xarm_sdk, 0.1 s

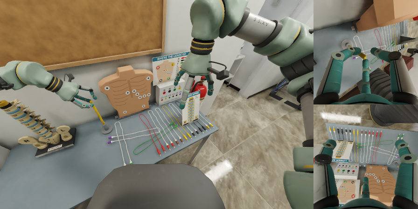R 433 -133 1180, 0 0 -100, 0 100 0, 142, tips 0 -82 147, 71 41 147, -71 41 147. L 534 343 1053, 33 -41 -85, 54 -66 53, 29, tips 0 22 147, 19 -11 147, -19 -11 147. Base. Camera 109 0 1428, 72 -1 -69, -2 -100 0
right.set_servo_cartesian([432.5, -133.0, 1179.7, -179.9, -0.2, 180.0])
right.set_gripper_position(850)
right.move_thumb(0.0, -81.9, 146.7)
right.move_index(70.8, 40.8, 146.7)
right.move_middle(-70.7, 40.8, 146.7)
left.set_servo_cartesian([534.1, 343.5, 1052.9, 148.1, 0.0, 39.2])
left.set_gripper_position(171)
left.move_thumb(0.0, 22.4, 146.9)
left.move_index(19.4, -10.9, 146.7)
left.move_middle(-19.3, -11.3, 146.7)
base.move(0.0, 0.0, 0.0)

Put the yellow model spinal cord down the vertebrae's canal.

right.set_servo_cartesian([432.2, -132.9, 1179.9, -179.9, -0.1, 180.0])
right.move_thumb(0.0, -81.8, 146.7)
right.move_index(70.7, 40.8, 146.8)
left.set_servo_cartesian([533.7, 343.6, 1052.8, 148.0, 0.0, 39.2])
left.set_gripper_position(155)
left.move_thumb(0.0, 19.4, 146.9)
left.move_index(17.4, -9.9, 146.7)
left.move_middle(-17.3, -10.3, 146.7)
